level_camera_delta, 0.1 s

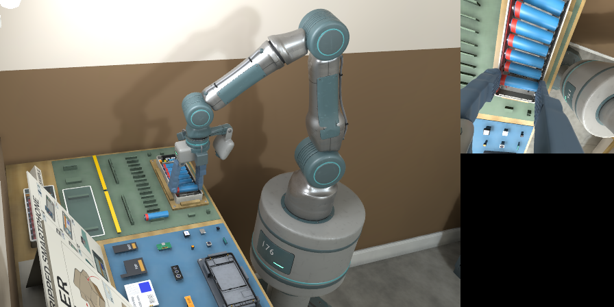R 18 916 1203, 8 100 4, 92 -9 38, 63. Base. Camera 958, 7 55 83, 99 -13 0

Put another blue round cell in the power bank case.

R500500500500500500515 B500500500
